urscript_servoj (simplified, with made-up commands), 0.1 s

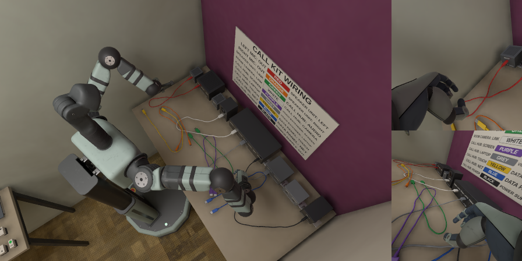R joints 120 49 -40 89 -66 -23 -46, 364 -428 108, -13 43 -89, 94 35 3, 16, tips 12 19 105, 13 59 105, 6 36 62, -8 34 56. L joints 130 4 39 116 69 -2 80, 481 186 205, 20 -7 -98, -34 -94 0, 10, tips 14 -23 91, 15 -55 92, 6 -37 62, -9 -34 55. Torso joints 812. Base. Camera 66 -592 1411, 26 34 -91, 66 -74 -9
right: servoj([2.0861, 0.8597, -0.7015, 1.5557, -1.1606, -0.3931, -0.7972])
right: rq_move(204)
right: set_thumb([0.012, 0.019, 0.105])
right: set_index([0.013, 0.059, 0.105])
right: set_middle([0.006, 0.036, 0.062])
right: set_ring([-0.008, 0.034, 0.056])
left: servoj([2.2655, 0.0724, 0.6845, 2.0211, 1.1996, -0.0263, 1.4007])
left: rq_move(223)
left: set_thumb([0.014, -0.023, 0.091])
left: set_index([0.015, -0.055, 0.092])
left: set_middle([0.006, -0.037, 0.062])
left: set_ring([-0.009, -0.034, 0.055])
set_torso([0.812])
set_base([0.000, 0.000, 0.0000])

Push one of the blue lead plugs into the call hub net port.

right: servoj([2.0486, 0.9311, -0.6916, 1.4313, -1.2076, -0.6577, -0.9374])
right: set_index([0.013, 0.060, 0.105])
left: servoj([2.2663, 0.0729, 0.6846, 2.0220, 1.1999, -0.0265, 1.4008])
left: rq_move(222)
left: set_middle([0.006, -0.037, 0.061])
set_base([0.000, 0.000, 0.0004])
